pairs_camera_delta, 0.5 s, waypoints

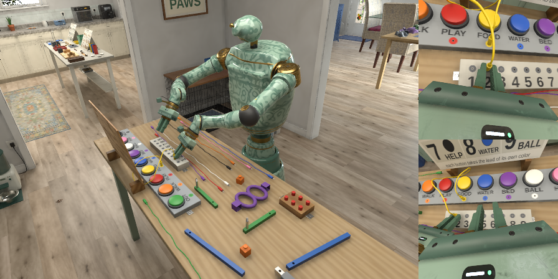R -259 -53 1478, -45 89 -6, -71 -32 63, 21. L -170 81 1429, -59 80 12, -42 -43 80, 11. Base. Camera 836, -6 -86 -50

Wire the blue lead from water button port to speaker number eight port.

R: position x=+0 y=+0 z=+0 rotation rx=-0.1 ry=+0.0 rz=-0.1 | L: position x=+2 y=-2 z=-1 rotation rx=+0.4 ry=+0.4 rz=-0.3 grip=+15 | base forward=+0 left=+0 turn_left=+0.0
